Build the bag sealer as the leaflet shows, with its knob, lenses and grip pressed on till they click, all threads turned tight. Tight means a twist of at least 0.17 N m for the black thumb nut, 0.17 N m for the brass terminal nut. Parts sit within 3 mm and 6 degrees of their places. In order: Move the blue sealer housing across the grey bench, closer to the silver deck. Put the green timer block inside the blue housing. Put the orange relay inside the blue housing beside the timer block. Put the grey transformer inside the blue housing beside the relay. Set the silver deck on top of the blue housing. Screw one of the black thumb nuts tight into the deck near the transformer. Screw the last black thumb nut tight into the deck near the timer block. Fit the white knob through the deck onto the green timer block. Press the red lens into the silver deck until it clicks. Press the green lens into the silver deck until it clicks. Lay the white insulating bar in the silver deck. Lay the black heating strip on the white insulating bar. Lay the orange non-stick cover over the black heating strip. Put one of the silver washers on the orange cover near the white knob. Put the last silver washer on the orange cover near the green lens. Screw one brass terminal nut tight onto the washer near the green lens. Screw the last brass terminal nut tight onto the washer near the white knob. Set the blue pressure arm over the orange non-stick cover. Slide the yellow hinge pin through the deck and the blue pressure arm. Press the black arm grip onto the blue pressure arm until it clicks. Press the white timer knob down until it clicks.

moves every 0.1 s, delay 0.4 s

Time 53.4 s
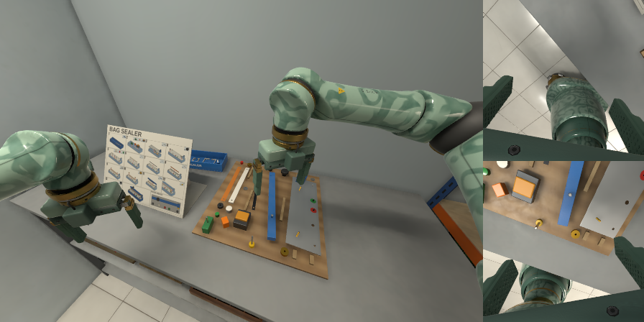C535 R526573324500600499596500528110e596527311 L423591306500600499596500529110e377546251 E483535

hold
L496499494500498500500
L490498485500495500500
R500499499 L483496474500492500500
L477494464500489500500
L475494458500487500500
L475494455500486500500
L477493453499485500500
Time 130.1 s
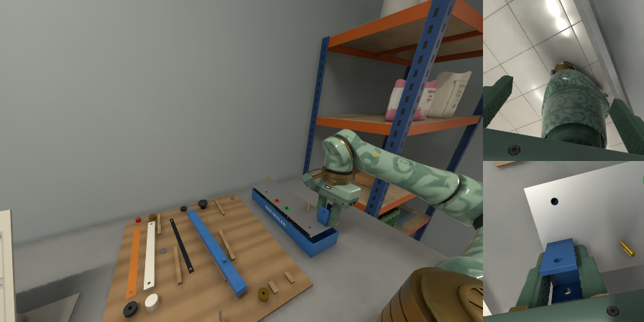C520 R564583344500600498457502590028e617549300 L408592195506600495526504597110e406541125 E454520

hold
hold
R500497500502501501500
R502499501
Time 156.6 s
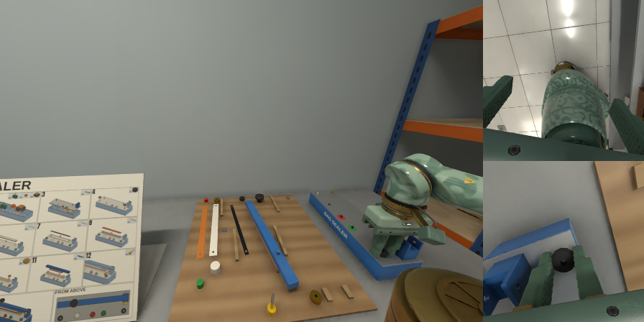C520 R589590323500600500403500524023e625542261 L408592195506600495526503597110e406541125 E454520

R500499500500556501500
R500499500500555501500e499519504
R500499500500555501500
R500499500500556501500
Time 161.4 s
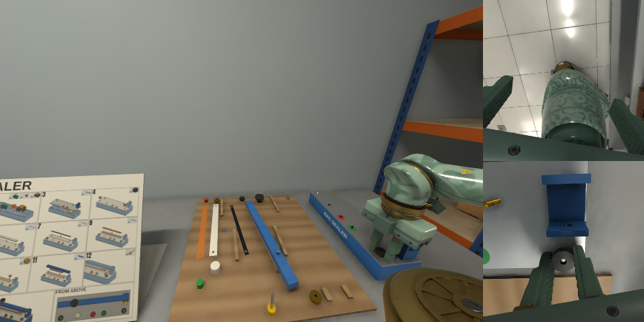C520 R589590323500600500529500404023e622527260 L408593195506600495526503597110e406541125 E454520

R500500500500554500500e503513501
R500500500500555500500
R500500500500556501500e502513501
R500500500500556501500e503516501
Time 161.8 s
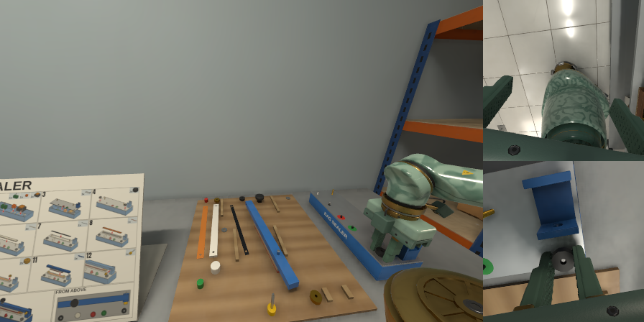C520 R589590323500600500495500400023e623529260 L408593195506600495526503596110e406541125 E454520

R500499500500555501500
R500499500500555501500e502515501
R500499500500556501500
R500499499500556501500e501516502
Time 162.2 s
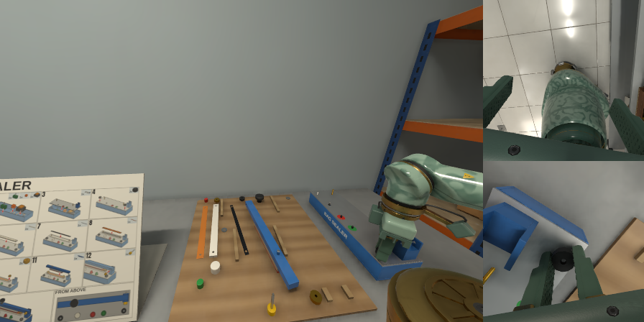C520 R589590323500600500422500437023e624535260 L408592195506600495526503597110e406541125 E454520

R500499499500555501500e501518503
R500499499500555501500
R500499499500556501500e501519502
R500499499500556501500
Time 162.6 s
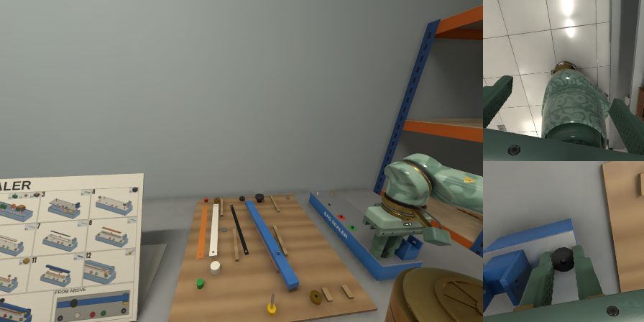C520 R589590323501600500401501515023e625541261 L408592195506600495526504596110e406541125 E454520

R500499500500556501500e500519504
R500499500500555501500
R500499500500555501500e499519504
R500499500500556501500
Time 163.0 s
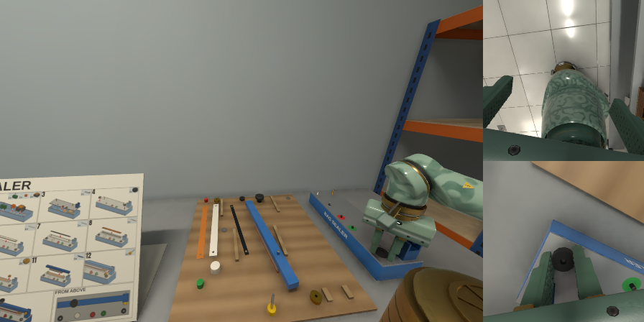C520 R589590323501600500445501584023e625549262 L408592195506600495526504597110e406541125 E454520

R500499500500556501500e499510502
R500499500500556501500e500503500
R500499500500555501500e500499500
R500499500500552501500
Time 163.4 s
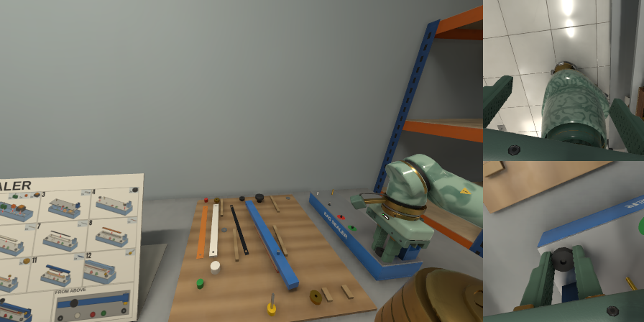C520 R589590323501600500525500597023e625556264 L408592195506600495526504596110e406541125 E454520

R500499500500533501500
hold
hold
hold
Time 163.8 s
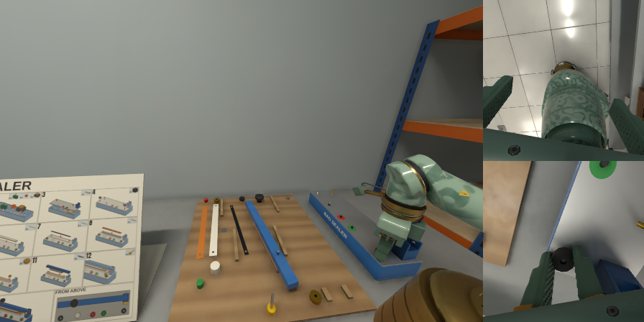C520 R589591323501600500588500548023e625558265 L408593195506600495526504597110e406541125 E454520

R500499500500500501510
R500499500500500500509
hold
R500499500
R500499500500487501500
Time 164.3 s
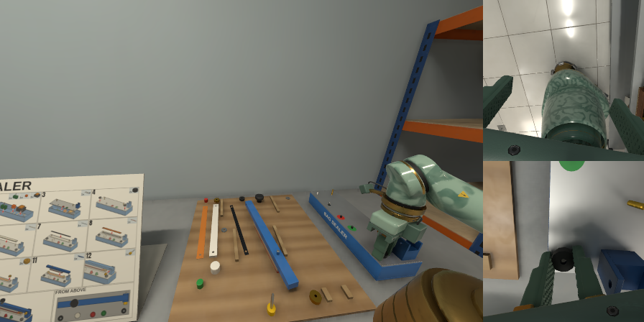C520 R589591323500600500592500539023e624559265 L408593195506600495526504597110e406541125 E454520

R500500500500465500500
R500500499500450500500
R500499499501445500500e500484496
R501499500501445500500
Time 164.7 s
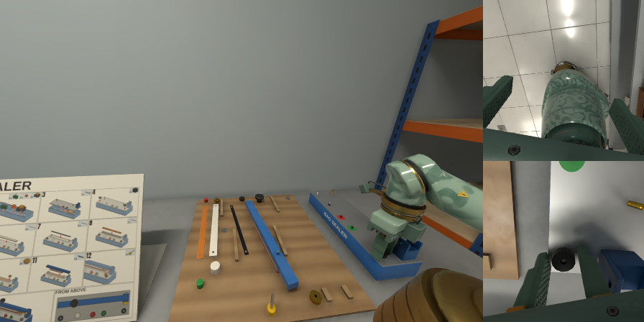C520 R589590324500600500591500541032e625558265 L408593195506600495526504597110e406541125 E454520

R500500500500445500500
R500500500500444500500e500484497
R500500500501445500500
R501500500501445500500e499485496
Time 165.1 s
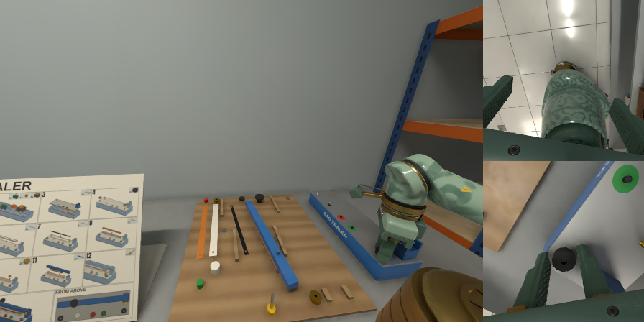C520 R589590323500600500540500592032e625550263 L408593195506600495526504596110e406541125 E454520

R500499500500444500500
R500499500500444500500e499486498
R500500500501445500500
R500500499501445500500
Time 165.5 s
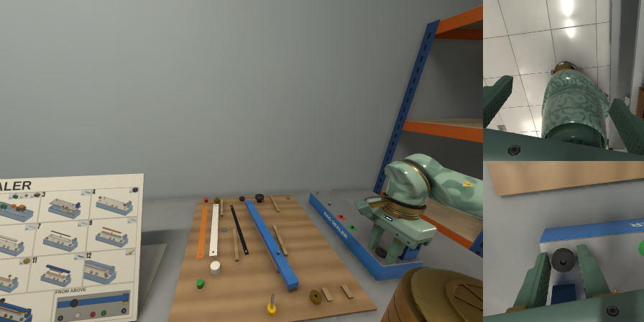C520 R589590323500600500459500591032e625543261 L408593195506600495526504596110e406541125 E454520

R501500499501444500500e497486498
R501500500501444500500
R500500500500445500500e498488499
R500499500500445499500
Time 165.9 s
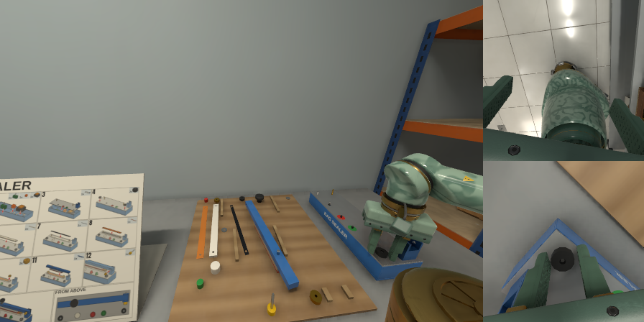C520 R589590323500600500405500531032e624535260 L408592195506600495526504596110e406541125 E454520

R500499500501444500500e497489499
R500500500500444500500e499493499
R500500499500445500500e499496500
R500500500500445500500e500499499
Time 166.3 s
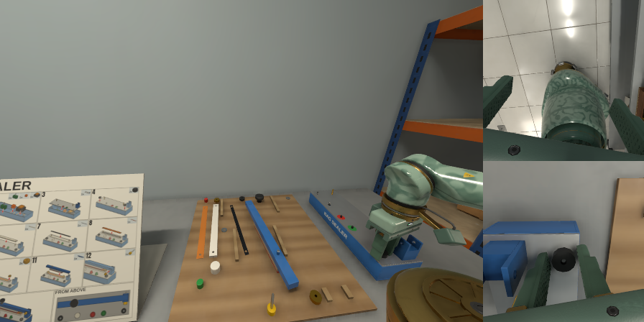C520 R589590323500600500413500450032e623530260 L408593195506600495526504597110e406541125 E454520

R501499500501444500500e500500499
R501499500500457500500e500500500
R500500500500479500500
hold
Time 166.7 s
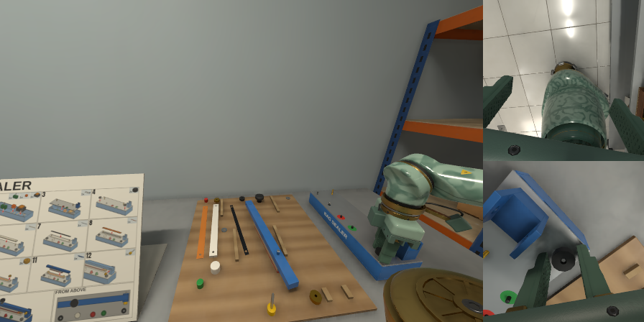C520 R589590323500600500479500402032e622528260 L408592195506600495526504597110e406541125 E454520

hold
R501499499500501500469
hold
hold
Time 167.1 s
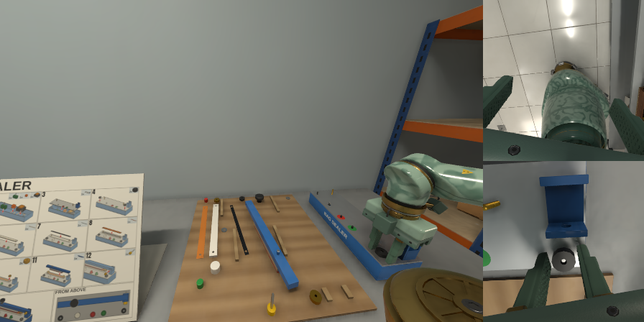C520 R589590323500600500529500404032e623528260 L408592195506600495526504597110e406541125 E454520

hold
R500500500500512500500
R500500500500534500500e502508501
R500500500500550500500
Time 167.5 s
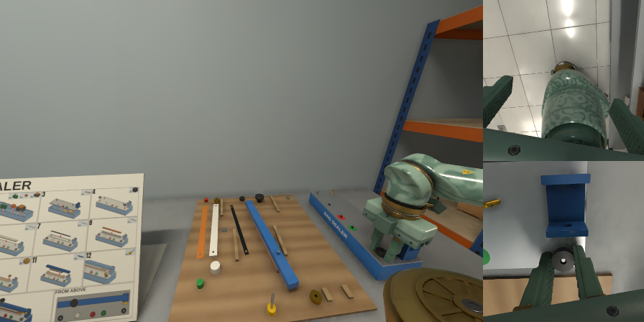C520 R589590323500600500529500404023e622527260 L408592195506600495526503597110e406541125 E454520

R500500500500555500500e503513501
R500500500500555501500
R500499500500556501500e503514501
R500499500500556501500
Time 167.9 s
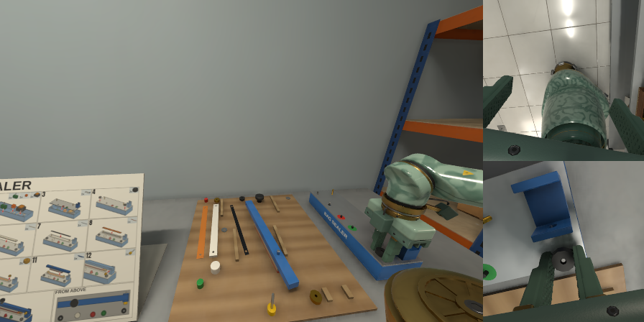C520 R589590323500600500485500401023e623530260 L408592195506600495526504597110e406541125 E454520

R500499500500555500500e502515502
R500499500499555501500
R500499500500556501500e502517502
R500499500500556501500
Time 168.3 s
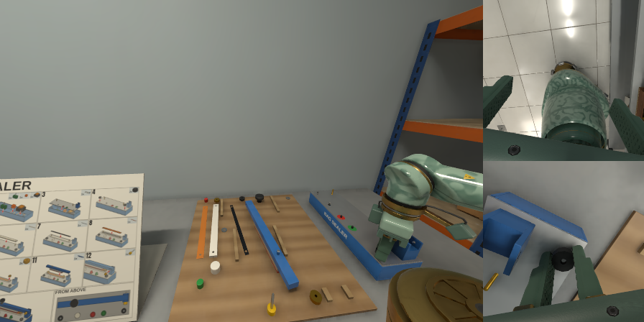C520 R589590323500600500417500445023e624536260 L408593195506600495526504596110e406541125 E454520

R500499500500556501500e501517503
R500499500500555501500
R500499500500555501500e500518503
R500499500500555500500
